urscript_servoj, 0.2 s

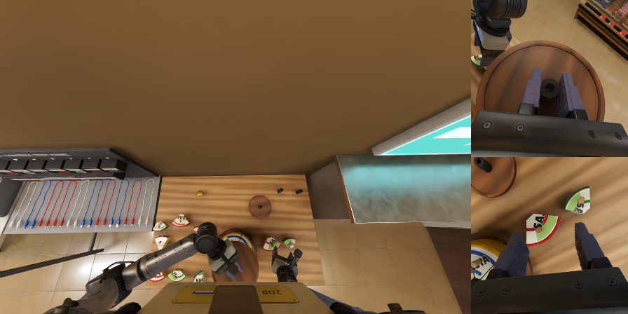R joints -29 41 -62 111 -44 -69 -72, 56 -222 1019, 48 -18 -86, -35 -94 0, 64. L joints -7 29 -60 126 65 -81 104, 40 2 1196, -66 -55 -50, -64 77 0, 23. Torso joints 755. Base. Head 0 69. Camera 216 0 1878, 36 0 -93, 0 -100 0
servoj([-0.5139, 0.7122, -1.0892, 1.9286, -0.7726, -1.2093, -1.2494]) # right
rq_move(82) # right
servoj([-0.1212, 0.5056, -1.0538, 2.2015, 1.1410, -1.4150, 1.8155]) # left
rq_move(192) # left
set_torso([0.755])
set_base([0.000, 0.000, 0.0000])
set_head([-0.0012, 1.2000])

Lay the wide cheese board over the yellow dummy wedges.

servoj([-0.4423, 0.6646, -1.0490, 1.8895, -0.5405, -1.1873, -1.3103]) # right
servoj([-0.1285, 0.4999, -1.0607, 2.1009, 1.1455, -1.3706, 1.7272]) # left
rq_move(254) # left
set_base([0.000, 0.000, 0.0002])
set_head([-0.0034, 1.2002])
